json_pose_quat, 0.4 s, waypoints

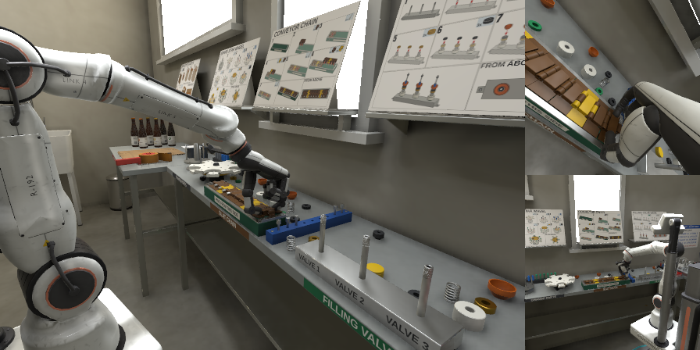R 547 -77 47, -6 -19 -98, 96 -28 -1, 21, tips 24 37 154, 24 95 156, 9 64 89, -15 61 80, -31 60 72. Base. Camera -38 -573 364, 72 64 -25, 67 -75 1
{"arm": {"position": [0.547, -0.077, 0.047], "rotation": [0.058, 0.796, 0.596, -0.082], "gripper": 0.021, "thumb": [0.024, 0.037, 0.154], "index": [0.024, 0.095, 0.156], "middle": [0.009, 0.064, 0.089], "ring": [-0.015, 0.061, 0.080], "little": [-0.031, 0.060, 0.072]}, "base": [0.000, 0.000, 0.000]}

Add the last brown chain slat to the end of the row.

{"arm": {"position": [0.547, -0.076, 0.045], "rotation": [0.057, 0.799, 0.593, -0.087], "gripper": 0.006, "thumb": [0.024, 0.045, 0.152], "index": [0.025, 0.087, 0.154], "ring": [-0.015, 0.062, 0.079]}}
